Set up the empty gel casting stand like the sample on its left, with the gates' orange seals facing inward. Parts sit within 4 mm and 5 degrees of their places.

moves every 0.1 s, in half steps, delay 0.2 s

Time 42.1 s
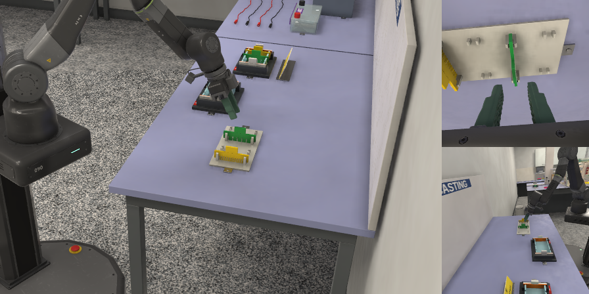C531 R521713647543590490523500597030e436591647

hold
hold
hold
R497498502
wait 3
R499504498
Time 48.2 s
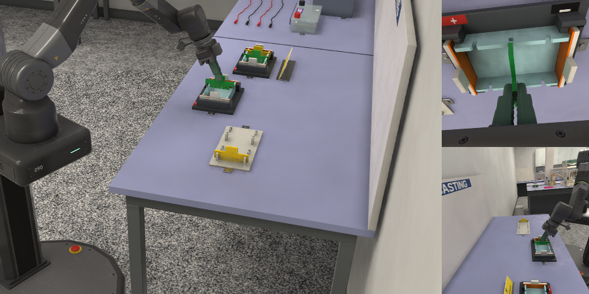C531 R509719720543590490524499597004e428605686

R499522498
R499522498
R499514498
R499506498
hold
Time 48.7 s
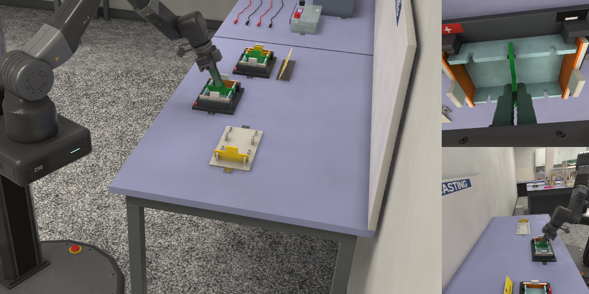C531 R509724720543590490524499597004e430608687

hold
R499502498500500500513
hold
hold
R501500497
hold
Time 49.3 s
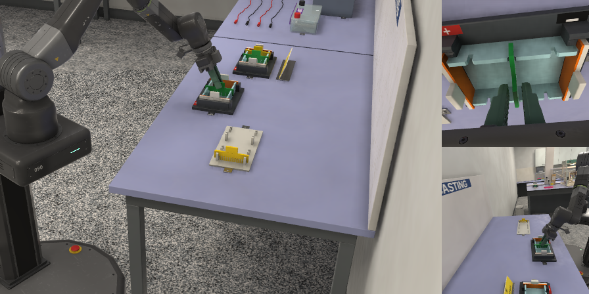C531 R509725720543590490524499597017e430609688

hold
hold
hold
hold
hold
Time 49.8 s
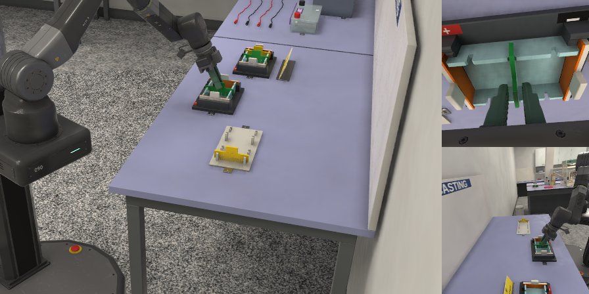C531 R509724720543590490524499597017e430608687

R499492498
R499482498
R499462498
R499448498
R498452494
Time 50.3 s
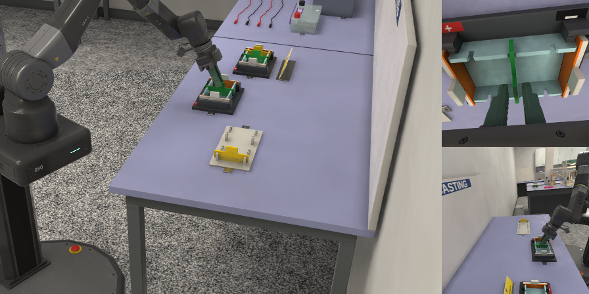C531 R509721720543590490524499597017e429606686

R500464481500500500503
R501482454
R503492424500500500506
R505500397
R504500381500500500504
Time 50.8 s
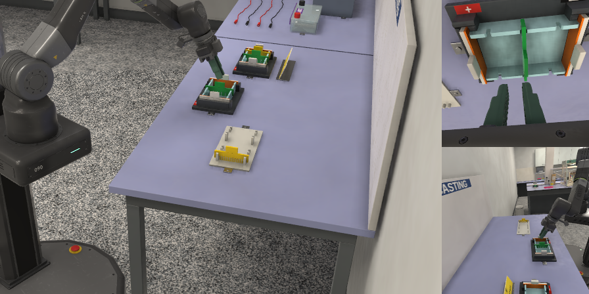C531 R510713711543590490524499597023e427599679

R504500374
R504498374498500501503
R504500374
R504500374500500500500
R504500374
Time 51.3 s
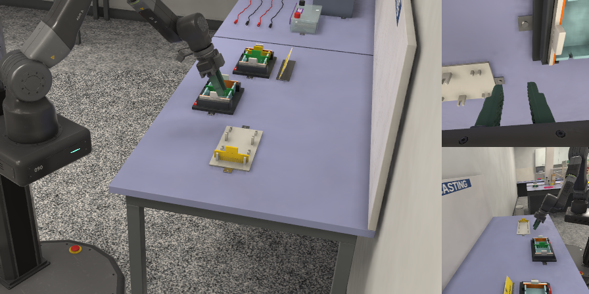C531 R511713679542590490524500597030e429592663

R506498372
R504498374
R504498374
R504498374
R504500376498500501500
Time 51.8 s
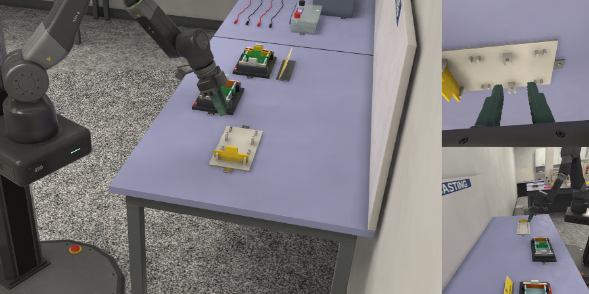C531 R512713645542590491523499597030e432588645

R504500388
R504498407
R501498440
R499498469
R498498489
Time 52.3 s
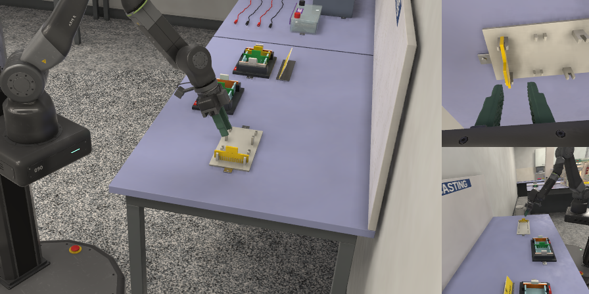C531 R514714619542590490523500597030e434588633

R498496497
hold
hold
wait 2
R496498500
hold
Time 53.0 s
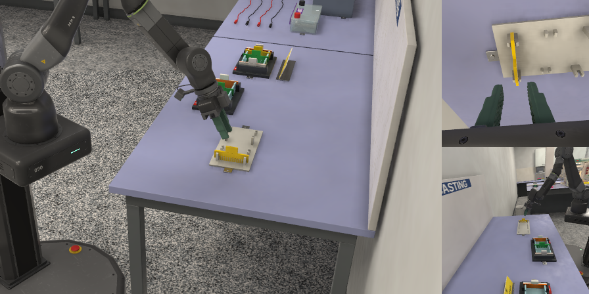C531 R514713617542590490523500597030e434588632

hold
hold
R497504499
R502512499
R508528497
R514544496
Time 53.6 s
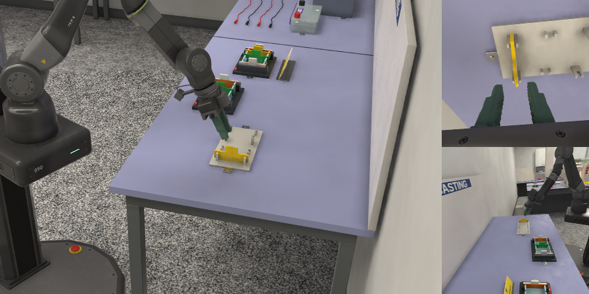C531 R514715617542590490523500597030e435588632

R516552495
R516548495502500499470
R509532496
R504518500
hold
